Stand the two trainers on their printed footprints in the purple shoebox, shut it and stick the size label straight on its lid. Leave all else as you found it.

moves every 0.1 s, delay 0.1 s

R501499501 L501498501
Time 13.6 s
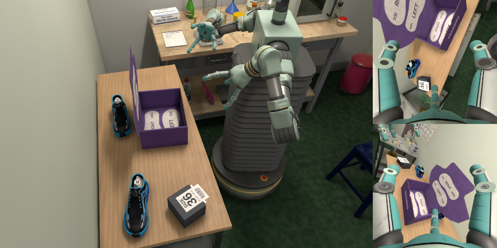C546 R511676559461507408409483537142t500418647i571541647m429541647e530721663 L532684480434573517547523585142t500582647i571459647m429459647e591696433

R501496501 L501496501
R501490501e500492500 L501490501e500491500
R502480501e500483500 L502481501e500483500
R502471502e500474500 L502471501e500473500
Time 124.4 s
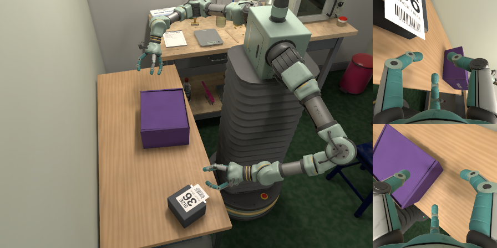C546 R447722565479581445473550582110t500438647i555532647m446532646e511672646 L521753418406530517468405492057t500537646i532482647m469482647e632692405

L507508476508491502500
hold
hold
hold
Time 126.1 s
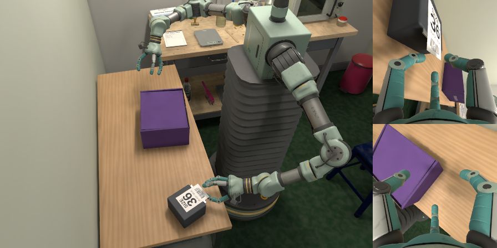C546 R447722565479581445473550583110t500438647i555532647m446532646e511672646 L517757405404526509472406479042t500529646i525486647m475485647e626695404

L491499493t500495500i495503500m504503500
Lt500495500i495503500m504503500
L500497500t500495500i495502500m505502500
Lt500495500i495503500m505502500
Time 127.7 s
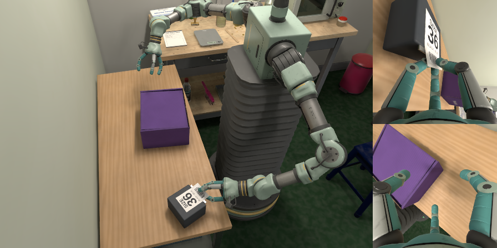C546 R447722565479581445473550582110t500438647i555532647m446532646e511672646 L513755403404526509472406479001t500510647i506497647m492496647e623694402

L501493500t500487493i485508489m516509489
L501487500
L502480501
L502473501
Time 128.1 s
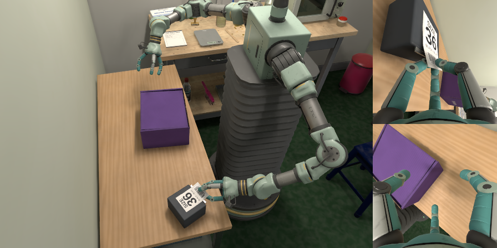C546 R447722565479581445473550582110t500438647i555532647m446532646e511672646 L513753402404527509472406479000t500509646i505497645m494497646e624693402

L502469501e509483496
L501466501e509482496
L500465502e509483497
L500464502e508482497
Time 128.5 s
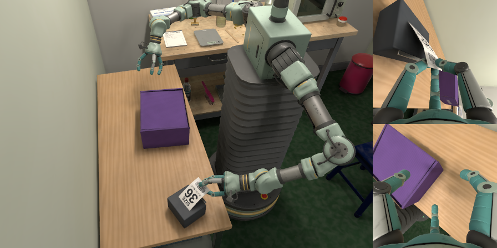C546 R447722565479581445473550582110t500438647i555532647m446532646e511672646 L513741402404527509472406479000t500509646i505497645m494497646e628685400

L499464502501500500500e506481496
L497465502503500498500e502481495
L492469504505500497500e498486495
L489474505505500496500
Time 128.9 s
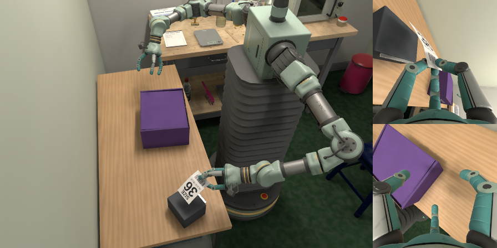C546 R447723565479581445473550582110t500438647i555532647m446532646e511672646 L512730403405528510470407477000t500509646i505497645m494497646e630678399

L489480505504500497500
L492485504503500498500
L495490502502500499500
hold
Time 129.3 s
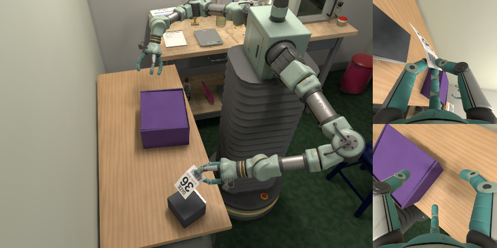C546 R447722565479581445473550582110t500438647i555532647m446532646e511672646 L508724404406531511467410473000t500509646i505497645m494497646e628676398

hold
L502499501
hold
Rt500504500i497498500m504498500 L501498502500500500500
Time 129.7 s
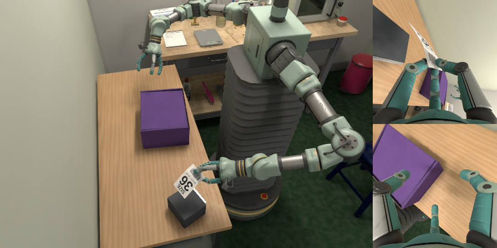C546 R447722565479581445473550582110t500438647i555532647m446532646e511672646 L508724404406531511467410472000t500509646i505497645m494497646e628676398

R501499499t500512500i490494500m511494500 L497493506500501498500
R500499497501499499500m511494500 L492488513501503496500
R500500495i490494500m511494500 L486481523502505493500
R500500493501499498500t500504500i490494500m510494500 L480477533503507491500
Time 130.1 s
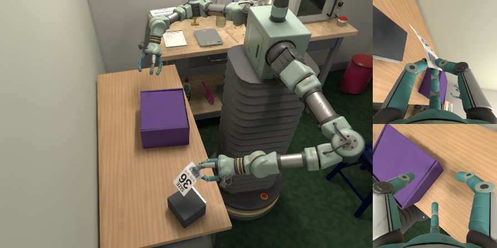C546 R447722564480581445473549583087t500449647i545526647m456526646e510671645 L505721408407535514463411472000t500509646i505497645m494497646e626675397

R501501492t500503500i490494500m510494500 L474476545504509490500
R501501491501499498500t500505500i490494500m510494500 L473477551504509489500e458487486
R501501493501499498500t500510500i489494500m510494500 L478483544503507491500e458482487
R501501494t500512500i489494500m510494500 L486489532501505494500e466480490
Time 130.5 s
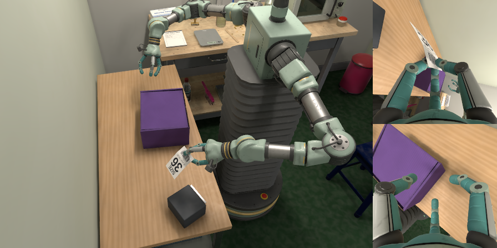C546 R447723561483582446473549583064t500455647i533519647m468519647e508671643 L496714424414545525449418473000t500509646i505497645m494497646e614672393

R501500496500499499500t500512500i489494500m510494500 L492494522501504496500e474481493
R502499496500499499500t500513500i489494500m510494500 L494495519501503497500
R502499496t500513500i495497500m504497500 L494494518501503497500
R502500496t500511500i495497500m504497500 L494494518501503497500
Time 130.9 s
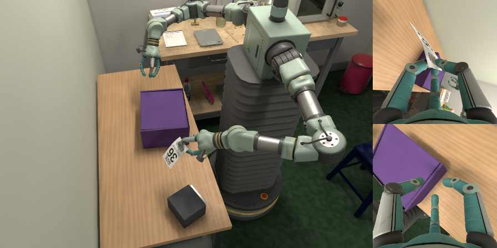C546 R447724559485583446473549583036t500471647i521512647m479512647e506671641 L492713431417548529445421474000t500509646i505497645m494497646e606668391

R501501495501499499500t500504499i494496498m506497499 L492495524502504496500
R501502493501499498500t500508496i486492494m514492494 L489495534502505495500
R501502490501499497500t500502500i500500499m501500500 L485495543503506495500
R501503487501498496500i504502501 L481495551502507494500
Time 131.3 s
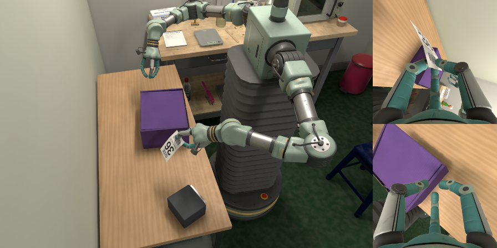C546 R447725557487584447473549583017t500480645i512507644m487507644e505672639 L489712441422552534439425475000t500509646i505497645m494497646e599678392

R501503484502498496500 L479496558503507494500
R501504482502497495500 L478497564503508493500
R502505480502497495500i501501501 L479498565503508494500
R503506479502497495500 L480499565502508494500
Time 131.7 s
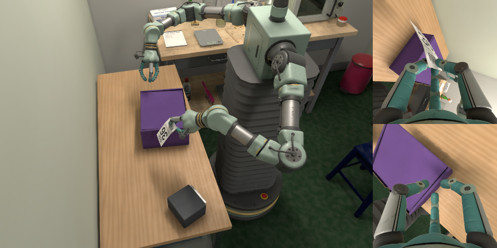C546 R447726552493585448473548583027t500478647i519511646m482511646e502672634 L482712460429556542432430478000t500509646i505497645m494497646e585691397

R504505479502497495500 L481500565502508495500
R505504478502497495500 L483501566502507495500
R505503479502498494500 L484501567502507495500
R505503480502498495500 L485502567502507495500
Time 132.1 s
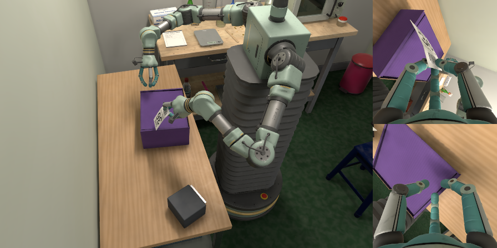C546 R449729543501587450474548584027t500478647i519511647m482511646e497672624 L474713486438560551425436483000t500509646i505497645m494497646e560702411

R505502481502498495500 L486501566502507496500
R506502482502497496500 L488504562502507496500
R506501483502498496500 L491507556502506497500
R506500485502498497500 L497516539501504498500
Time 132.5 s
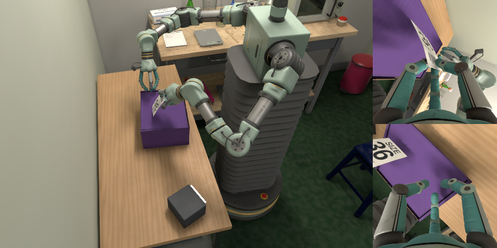C546 R450730537507588452474548584027t500478647i519511647m482511646e494672618 L470714505445561556421440488000t500509646i505497645m494497646e547705422

R506499486501499497500 L504525521
R506498487501498498500 L509527506
R505498489501499498500 L512524501
R504498490501499498500 L513519500500500500500
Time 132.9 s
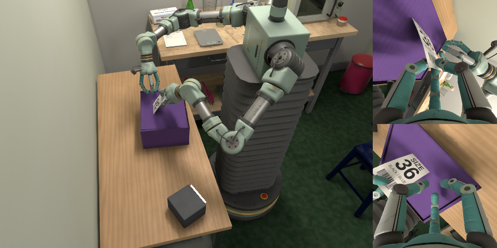C546 R452730532511588454474547584027t500478647i519511647m482511646e493671613 L470722513447562558420441490000t500509646i505497645m494497646e544710429

R504499492 L513517501
R504499494501499499500 L513517502
R503499496 L511515502
R502498497 L509510502
